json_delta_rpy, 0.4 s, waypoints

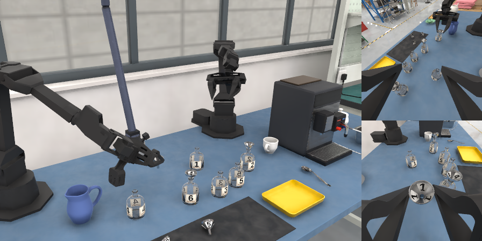R 324 -100 141, -5 81 -59, 100 8 4, 37. L 263 236 266, 44 -69 -58, -89 -43 -15, 66. Camera 1073 -605 631, -73 58 -37, 62 78 1

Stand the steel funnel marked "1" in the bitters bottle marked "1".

{"right": {"position": {"x": -46.2, "y": 134.8, "z": 0.8}, "rotation": {"roll": 0.1, "pitch": 0.6, "yaw": -1.3}, "grip": 0.40}, "left": {"position": {"x": -0.2, "y": 0.0, "z": 0.2}, "rotation": {"roll": 0.0, "pitch": 0.1, "yaw": 0.0}}}
